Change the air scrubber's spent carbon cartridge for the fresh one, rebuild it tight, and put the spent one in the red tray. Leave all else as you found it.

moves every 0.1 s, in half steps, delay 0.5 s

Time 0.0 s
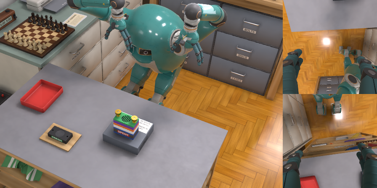C542 R479787665500600500584500445126t500425646i512574647m488574647e422751707 L560763606500600500416500554126t500575645i512426647m488426647e601741658

hold
R500494500e498508490 L500494500
R501482502e498516475 L501480502e502486499
R501466502e502512467 L502464504498500501500e503470501
R501452502498500501500e507502469 L503452501e498458505
R501446502e511490474 L501446502e492452506
R500450500e511480485 L500448500e490452506
R499456498e509468496 L500456500e495456504
R500460500e506462504 L500460500e499458503
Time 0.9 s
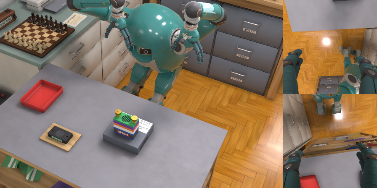C542 R479785665500600500584500445126t500425646i512574647m488574647e421753705 L560760606500600499416500555126t500575645i512426647m488426647e601740658

R500460500e504460505 L499462498e500460500
R499468498e502462506 L499468498e505462496
R498486496502500499500e497476503 L498486496502500499500e507474495
hold
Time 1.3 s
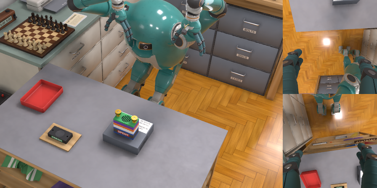C542 R479772665500600499584500445126t500425646i512574647m488574647e423749700 L560748607500600499416500555126t500575645i512426647m488426647e599728659

R499504498
L500500500
hold
hold
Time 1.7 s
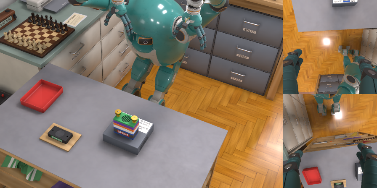C542 R479765665500600500584500445126t500425646i512574647m488574647e424743701 L560741607500600499416500554126t500575645i512426647m488426647e599721659

B502502501
B508506505
B515512510
B523518514
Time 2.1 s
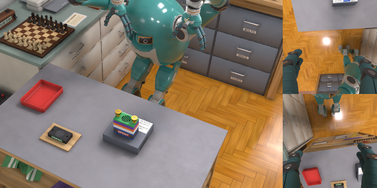C542 R479766665500600500584500445126t500425646i512574647m488574647e423742701 L560742606500600500416500555126t500575645i512426647m488426647e600720658

B529523518
R500500496 B535528522
B540532525
L501500497 B543535527
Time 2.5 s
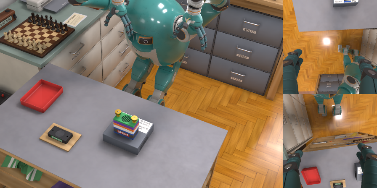C542 R481766661500600500584500446126t500425646i512574647m488574647e424742695 L562741604500600499415500553126t500575645i512426647m488426647e601720655

B545537528
B545537529
B545536529
B543535528
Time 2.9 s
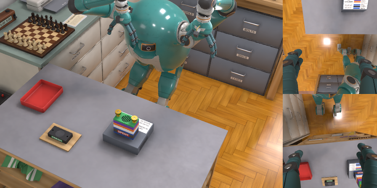C542 R486766643500600500587500451126t500425646i512574647m488574647e428742678 L571741590500600500413500549126t500575645i512426647m488426647e606720646

B540533526
B536529523
B531525519
B525520515
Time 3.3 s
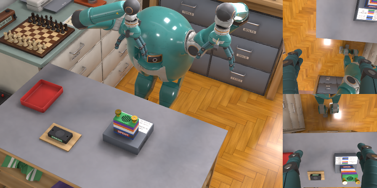C542 R500766611500600500591500460126t500425646i512574647m488574647e439742637 L589742566500600500408500540126t500575645i512426647m488426647e620720624

B517514511
B510508507
hold
hold
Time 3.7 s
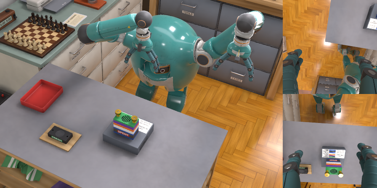C542 R512766588500600500594500466126t500425646i512574647m488574647e449742610 L604742550500600500406500534126t500575645i512426647m488426647e630720610

hold
hold
hold
hold
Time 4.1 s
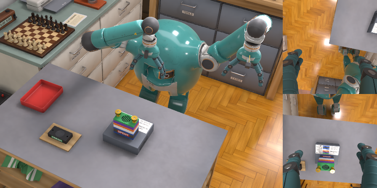C542 R516766581500600500595500468126t500425646i512574647m488574647e452742602 L609742545500600500405500531126t500575645i512426647m488426647e634720606

hold
hold
hold
L500500500499504503500
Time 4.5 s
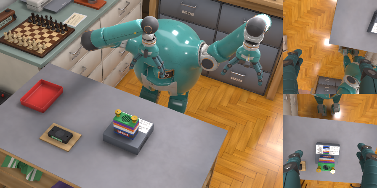C542 R515766582500600500595500468126t500425646i512574647m488574647e452742602 L608742546500600500405500532126t500575645i512426647m488426647e634720606

L501500502498508505500
L503498501497512508500
L503498501496516510500e518508506
L503498501493520514500
L502498504492526516500e529516507
L502496504491532519500
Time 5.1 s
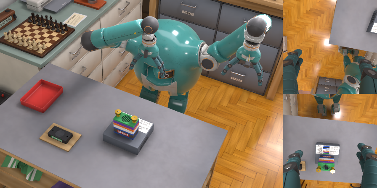C542 R515766582500600500595500468126t500425646i512574647m488574647e452742602 L609741546498600499406499534126t500575645i512426647m488426647e635721606

L499496503488536522500e535524507
L497496503484538524500
L493494505480542525500e539532506
L489492505478548526500e538536502
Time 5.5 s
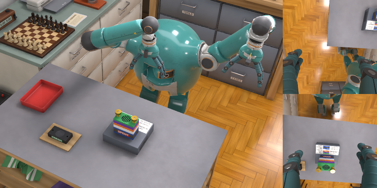C542 R516766582500600500595500468126t500425646i512574647m488574647e452742602 L609741546488599495413492548126t500575645i512426647m488426647e640723607

L485490506473552529500e541542494
L479488507469556530500e541548490
L475486508465560532500e537552485
L470480512462562533500e532554478
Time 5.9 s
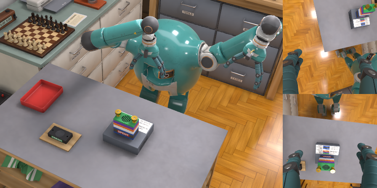C542 R516766582500600500595500468126t500425646i512574647m488574647e452742602 L608740547472595491429486569126t500575645i512426647m488426647e646728608

L465478514457564533500e525554472
L459478517451564533500e520558466
L453480517449568534500
L449486517446568533500
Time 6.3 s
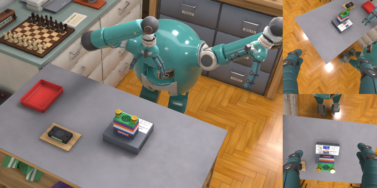C542 R516766582500600500595500468126t500425646i512574647m488574647e452742602 L604737548448584488465491593126t500575645i512426647m488426647e655736607

L446498511447566528500e495554441
L440510507450564525500e487544443
L434524503453560522500e482536445
L430540498456558518500e475534443
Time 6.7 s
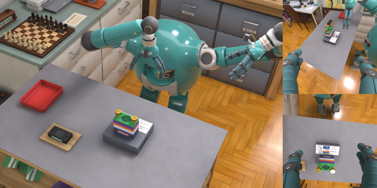C542 R516766582500600500595500468126t500425646i512574647m488574647e452742602 L594731552422562496516527595126t500575645i512426647m488426647e661751599

L428550497459558515500e469526446
L425558501460556514500e465522447
L422562504459556515500e462518451
L425566507459556515500e459512452
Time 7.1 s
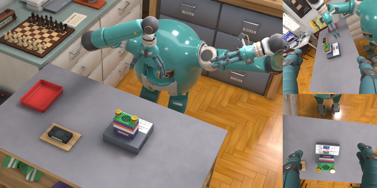C542 R516766582500600500595500468126t500425646i512574647m488574647e452742602 L581733554414548515546563562126t500575645i512426647m488426647e658761587

L428562510459556515500e455510454
L434560508456554514500e451506455
L442558502451550514500e454500463
L451552496450550514500e455490469
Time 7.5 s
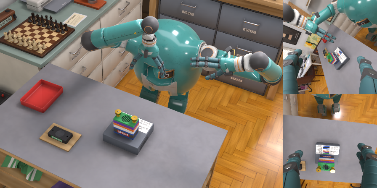C542 R516766582500600500595500468126t500425646i512574647m488574647e452742602 L565745555419547536555581518126t500575645i512426647m488426647e651767575

L458548492449550512500e450488469
L463544483447548509500e449486471
L467538477447546507500e451480477
L473536472448548504500e453480480
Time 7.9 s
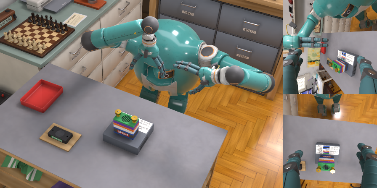C542 R516766582500600500595500468126t500425646i512574647m488574647e452742602 L552757557431552550546585475126t500575645i512426647m488426647e643768567

L479530470449546502500e455476484
L484524466452546498500e456474488
L487520464455544495500e457474490
L490514465458544493500e458470493
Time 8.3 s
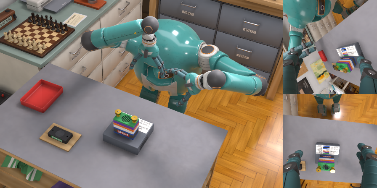C542 R516766582500600500595500468126t500425646i512574647m488574647e452742602 L543769554446569549519566428126t500575645i512426647m488426647e630765559

L493510466459542491500e462470496
L495504467463540489500e462472498
L496500469467538488500e463470500
L499496472473534487500e468472502
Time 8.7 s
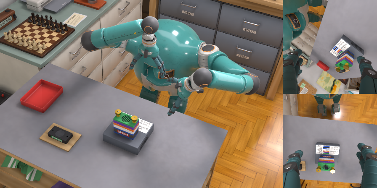C542 R516766582500600500595500468126t500425646i512574647m488574647e452742602 L539775546462585537490536407126t500575645i512426647m488426647e620759556

L500492474475532487500e468474502
L501494476478528488500e472482501
L501492480482524488500e477482503
L502490484484522487500e481480506
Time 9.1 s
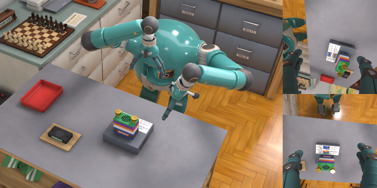C542 R516766582500600500595500468126t500425646i512574647m488574647e452742602 L538777539478595522463513408126t500575645i512426647m488426647e611753556

L503490486487520488500e483482505
L502492488490514491500
L501492491491512493500
L501496493493508494500
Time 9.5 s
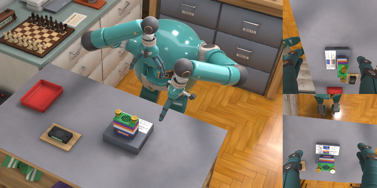C542 R516766582500600500595500468126t500425646i512574647m488574647e452742602 L539775534490599510445503417126t500575645i512426647m488426647e606749556

L500496496497506497500
L501498497499502498500
hold
hold
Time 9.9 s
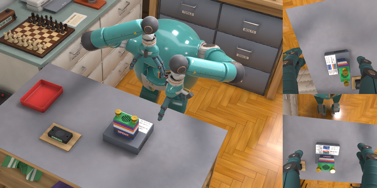C542 R516766582500600500595500468126t500425646i512574647m488574647e452742602 L539773531498600502435500424126t500575645i512426647m488426647e602746557

R497500499500504500500t500501500i500499500m500499500 L498500501t500499500i500501500m500501500
R488502496500520500500t500509500i500491500m500491500e485484517 L487502501t500491500i500509500m500509500e493492503
R477506492500544500500t500512500i500488500m500488500e472464537 L473504503500502500500t500488500i500512500m500512500e483486505
R461510488500570500500t500511500i500489500m500489500e463448556 L451508507500506500500t500489500i500511500m500511500e463486504
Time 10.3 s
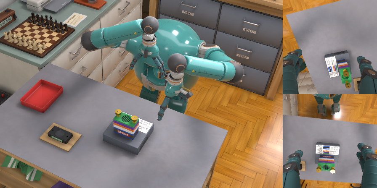C542 R516766582500600500595500468126t500425646i512574647m488574647e452742602 L540773530500600500433500426126t500575645i512426647m488426647e601745557

R447512483500590500500t500508499i500490499m500490499e460460555 L426512509498506501500t500492500i500511500m500511500e442492500
R442512481499598498500t500506500i500489500m500489500e461480542 L409516509498508501500t500493500i500511500m500511500e422498500
R441512479499600498500t500506500i500489500m500489500e464492532 L401516511500508500500t500494500i500511500m500511500e411502504
R442512481500600500500t500506500i500488500m500488500e469496530 L407516510500508500500t500494500i500511500m500511500e412504508
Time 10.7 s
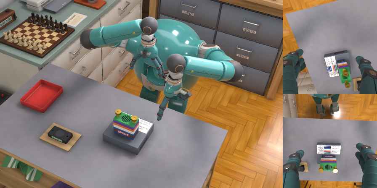C542 R514766581500600500591500458120t500431646i512568647m488568647e451741604 L538773530500600500433500426121t500570646i512432647m488432647e601745557

R444514480500602500500t500507500i500489500m500489500e473496529 L418514510498506501500t500494500i500511500m500511500e423506512
R444514480500602500500t500508500i500489500m500489500e474496526 L442510507498504501500t500493500i500511500m500511500e444506510
R444512480498600501500t500509500i500488500m500488500e474502521 L465506504500504500500t500492500i500511500m500511500e466502507
R445512482498600501500t500509500i500489500m500489500 L484504502t500491500i500512500m500512500
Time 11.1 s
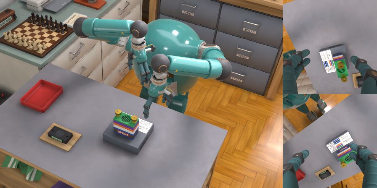C542 R501769577500600500538500407093t500442646i512552647m488552647e441733616 L519776532500600500429500430093t500557646i512448647m488448647e584743558

R445514482500602500500t500509500i500495500m500495500 Lt500491500i500505500m500505500
R444512480500602500500t500508500i500496500m500496500 Lt500491500i500505500m500505500
R444512480500600500500t500511500 Lt500490500
R444514480500600500500t500508499i500492499m500492499e488498518 Lt500497499i500505499m500505499
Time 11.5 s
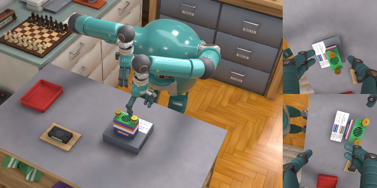C542 R489772573500600500464500407071t500451646i512539647m488539647e435732621 L505778534500600500426500433072t500549646i512460647m488460647e571744561

R444514480500600500500t500502500i500499500m500499500e491496519 Lt500485497i500513497m500513497
R445512482500600500500t500507499i500495499m500495499e491498515 Lt500497499i500502499m500502499
R447510481500596500500t500502500i500502500m500502500e492498512 Lt500486497i500508498m500508498
R455510484500582500500 Lt500502501i500494501m500494501
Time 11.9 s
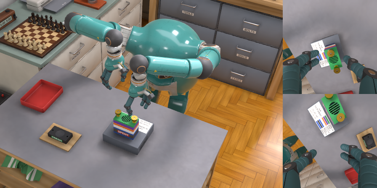C542 R479775569500600500414500449055t500461646i512533647m488533647e432733624 L505779534500600500426500433056t500540646i512467647m488467647e570744561

R468510490501558502500 Lt500503501
R482504494499530503500
R495500498498510501500 Li500497501m500497501
hold
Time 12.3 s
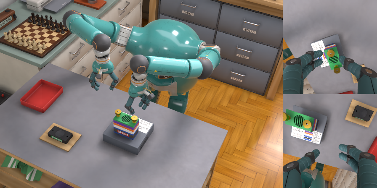C542 R466777565500600500402500520043t500468645i512528646m488528646e429733628 L505779534500600500426500433038t500530644i512475645m488475645e570744561

hold
L496510502500502500500
L493522503500506500500
L487542505500512500500
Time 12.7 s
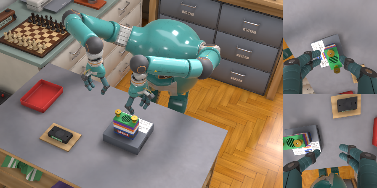C542 R461779563500600500416500554045t500469645i512530646m488530646e428733629 L505779534500600500426500433044t500531645i512470646m488470646e570744561

L484556509500514500500t500497500i500504500m500504500
L486558508500514500500i500503499m500503499
L492550506501510502500i500503500m500503500
L496538502501506502500t500496499i500504499m500504499e508512492
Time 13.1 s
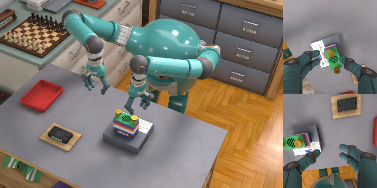C542 R461779563500600500416500554045t500469645i512530646m488530646e428733629 L504781535500600500424500435045t500532645i512469647m488469647e570745560

L498528501500504500500t500490498i500508499m500508499
L500516500t500497500i500502500m500502500
Lt500503501i500498501m500498501
hold
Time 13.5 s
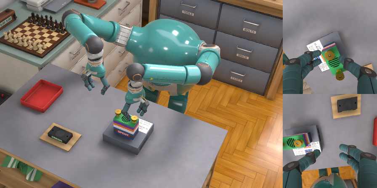C542 R461779563500600500416500554045t500469645i512530646m488530646e428733629 L501793536500600500419500442040t500529645i512472646m488472646e571751557

Lt500497501i500503501m500503501
Lt500489500i500512500m500512500
Lt500488500i500513500m500513500
Lt500497499i500503499m500503499
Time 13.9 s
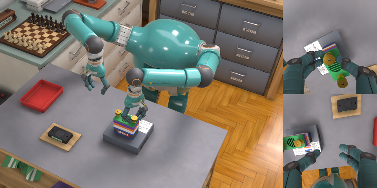C542 R461779563500600500416500554045t500469645i512530646m488530646e428733629 L501797536500600500418500443032t500525645i512476646m488476646e571752557

Lt500494497i500504497m500505497
Lt500488495i500508496m500510496
Lt500485494i500511496m500512496
L500498500
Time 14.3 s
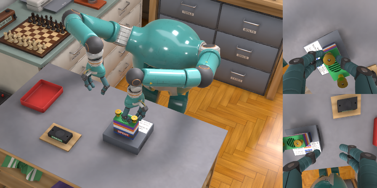C542 R461779563500600500416500554045t500469645i512530646m488530646e428733629 L501796536500600500418500443020t500519646i512482647m488482647e571752557

Lt500485494i500511497m500512496
Lt500490496i500507498m500508497
hold
hold
hold
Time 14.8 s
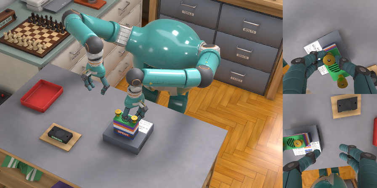C542 R461779563500600500416500554045t500469645i512530646m488530646e428733629 L501797536500600500418500443018t500518645i512484646m488483646e571752557

L500498500
L500496500
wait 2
L500498500498456501500t500488496i500508497m500510497
L500498500498410501500i500509497
L502496499499392503500e506486504
L502498499501390502500t500488495
L500498500500390500500
L501498502500392500500e503484507
L501498502498390501500
L501498502498390501500
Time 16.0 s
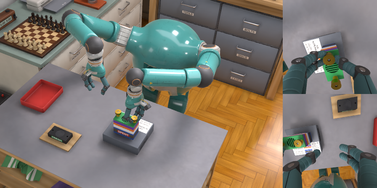C542 R461779563500600500416500554045t500469645i512530646m488530646e428733629 L501796536500600500439500421017t500518645i512484646m488483646e571752557

L501498502501390502500e502486506
L501498502501390502500
L499496503500390500500
L498496501500390500500e498482510
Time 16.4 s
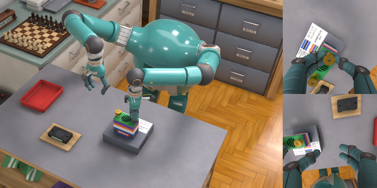C542 R461779563500600500416500554045t500469645i512530646m488530646e428733629 L502796536500600500525500403017t500517645i512484646m488483646e572748558

L498498501498390501500
L498498501498390501500t500486494i500509497m500511496
L498498501501390502500t500483493i500511496m500512495e498484510
R500502500 L498496501501392502500t500487495i500508498m500509497
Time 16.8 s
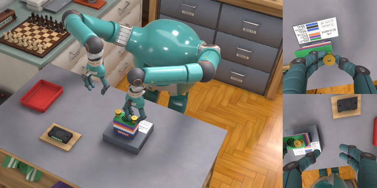C542 R461779563500600500416500554045t500469645i512530646m488530646e428733629 L502796536500600500587500451017t500518645i512484646m488483646e572746559

L498496501498392501500t500485494i500509497m500510496
L498496501498390501500t500487495i500508497m500509497e494480511
L498498501500390500500t500485494i500509497m500510497
L497498499500390500500t500483493i500510496m500512496e493480516
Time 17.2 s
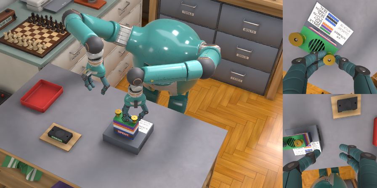C542 R461779563500600500416500554045t500469645i512530646m488530646e428733629 L502796537500600500598500520017t500518645i512484646m488483646e572743561

L497496499498390501500t500485494i500509497m500511496
L497496499498390501500t500486494i500508497m500510496
L499496498501390502500t500485493i500510496m500511495e493482514
L499496498501392502500t500483493i500511496m500513495e498488510
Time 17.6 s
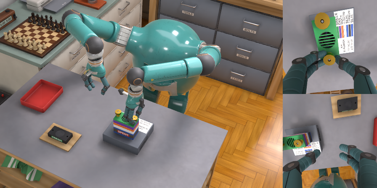C542 R461779563500600500416500554045t500469645i512530646m488530646e428733629 L502796537500600500545500589017t500518645i512484646m488483646e571739563

L499496498498392501500t500482492i500512495
L499496498498390501500t500486494i500509496m500510496
L499496498500390500500t500495498i500503499m500503499
L499496498500398500500t500501500i500499500m500499500
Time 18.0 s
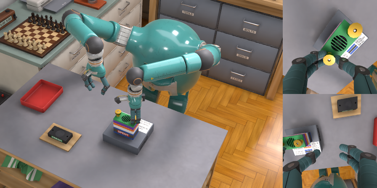C542 R461779563500600500416500554045t500469645i512530646m488530646e428733629 L501796537500600500466500594017t500518645i512484646m488483646e570735566

L499496498500436500500t500502500i500498500m500498500
L500498500500476500500t500504500i500497500m500498500
Lt500504500i500496500m500497500
Lt500504500i500494500m500496500
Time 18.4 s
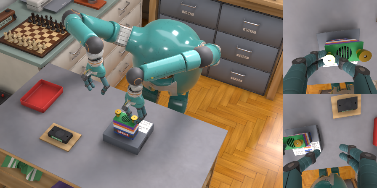C542 R461779563500600500416500554045t500469645i512530646m488530646e428733629 L501796537499600500413500550017t500518645i512484646m488483646e570734567

hold
Li500498500
L502502499
hold
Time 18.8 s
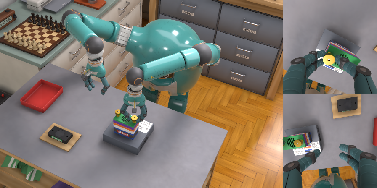C542 R461779563500600500416500554045t500469645i512530646m488530646e428733629 L501796536499600500400499503023t500521645i512481647m488480647e568732569

L502502499
hold
hold
hold
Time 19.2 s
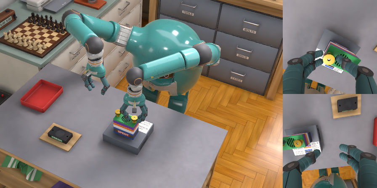C542 R461779563500600500416500554045t500469645i512530646m488530646e428733629 L501796536500600500400500503030t500524645i512476647m488476647e568732569

L500500500500544500500e501502497
L500500500500590500500
L500500500500608500500
L500502500499608498500e505516487
L498500501499610498500
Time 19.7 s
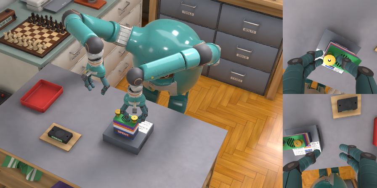C542 R461779563500600500416500554045t500469645i512530646m488530646e428733629 L501796536500600500400500504031t500524645i512476647m488476647e569732569

L498500501502608499500
L500500500502608499500e506516489
L502500499500610500500
L501500502500610500500
